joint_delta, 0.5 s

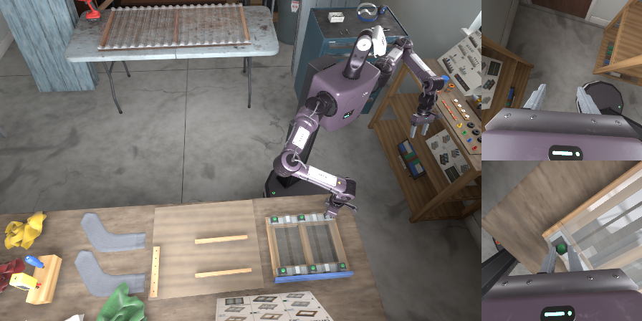R joints 79 65 -102 110 -70 -12 103, 397 -296 74, -1 0 -100, 49 -87 0, 23. L joints 90 111 -95 132 -64 -5 90, 356 387 203, 35 -12 -93, -34 -94 -1, 62. Torso joints 788. Base. Camera 636 -1026 1404, -47 34 -82, 57 82 2

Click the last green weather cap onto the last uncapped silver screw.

R538520538587463458565540 B500500500
